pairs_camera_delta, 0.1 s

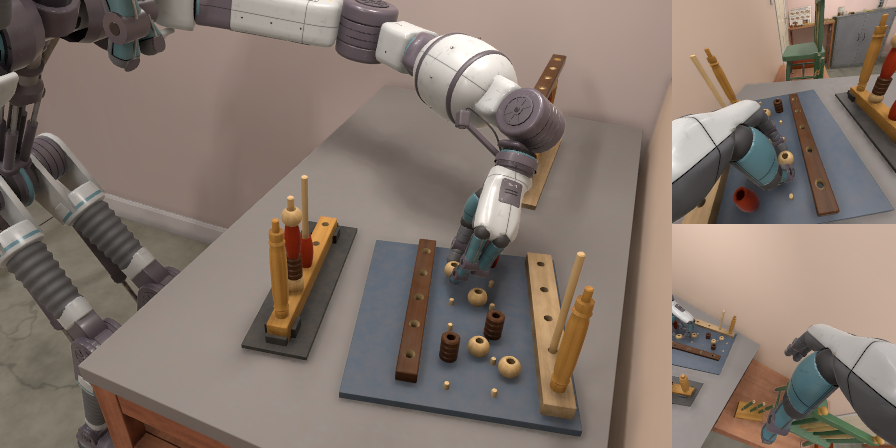R -194 -145 412, 0 82 57, 89 26 -38, 119, tips 21 -14 152, 30 130 154, 6 130 155. L 193 66 927, -37 75 55, 5 -57 82, 11, tips 22 -35 153, 23 -80 155, 9 -54 90. Base. Camera 627, 0 -82 -57

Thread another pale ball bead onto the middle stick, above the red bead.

R: position x=+0 y=+0 z=+0 thumb thumb_x=+0 thumb_y=+0 thumb_z=+0 | L: position x=-7 y=-28 z=-17 rotation rx=+0.0 ry=-2.3 rz=-1.6 grip=-11 thumb thumb_x=+0 thumb_y=-10 thumb_z=-2 index index_x=+1 index_y=+10 index_z=-2 middle middle_x=+0 middle_y=+0 middle_z=-4
